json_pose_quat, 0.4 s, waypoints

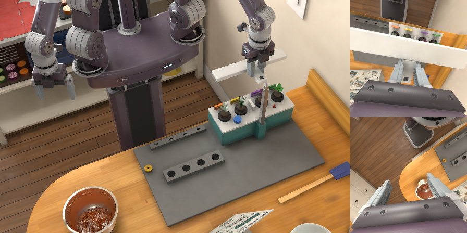R 182 -333 371, 0 0 -100, 42 91 0, 94. L 345 318 352, 1 -1 -100, -1 100 -1, 29. Base. Camera 1324 -329 1519, -60 21 -77, 38 92 -5
{"right": {"position": [0.182, -0.333, 0.371], "rotation": [0.001, 0.214, 0.977, -0.001], "gripper": 0.094}, "left": {"position": [0.345, 0.318, 0.352], "rotation": [0.005, -0.004, 1.000, -0.004], "gripper": 0.029}, "base": [0.000, 0.000, 0.000]}

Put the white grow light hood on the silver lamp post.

{"right": {"position": [0.182, -0.334, 0.371]}, "left": {"position": [0.345, 0.343, 0.343], "rotation": [0.003, -0.005, 1.000, 0.000], "gripper": 0.000}}
